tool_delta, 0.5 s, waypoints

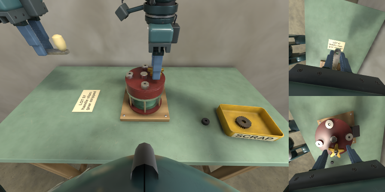R 33 190 298, 0 100 0, 1 0 100, 60. L -274 140 318, 0 100 0, 2 0 100, 21. Base. Head 0 46. Camera 356, 0 72 70, 100 0 0

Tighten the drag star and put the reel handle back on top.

R500497500500500398500 L500500500500500500479 E500500
